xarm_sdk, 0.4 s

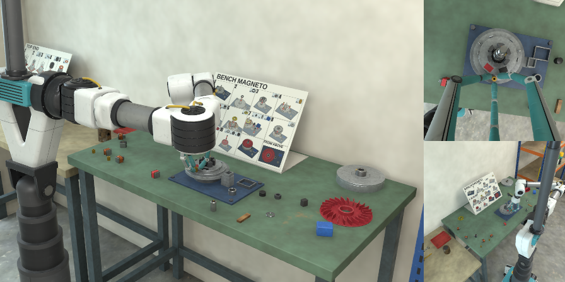R 356 -373 71, 23 -3 -97, -45 -89 -8, 17, tips 0 -15 200, 13 7 200, -13 8 200. Base. Camera -922 -1222 791, 79 49 -38, 53 -85 1
arm.set_servo_cartesian([356.0, -373.2, 70.8, -175.6, -12.4, -28.0])
arm.set_gripper_position(82)
arm.move_thumb(0.0, -14.6, 199.7)
arm.move_index(13.0, 7.5, 199.6)
arm.move_middle(-12.9, 7.7, 199.5)
base.move(0.0, 0.0, 0.0)

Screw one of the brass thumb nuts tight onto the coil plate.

arm.set_servo_cartesian([356.4, -373.4, 71.0, -188.8, -9.8, 35.1])
arm.set_gripper_position(80)
arm.move_index(13.1, 7.6, 199.6)
arm.move_middle(-12.6, 7.5, 199.6)
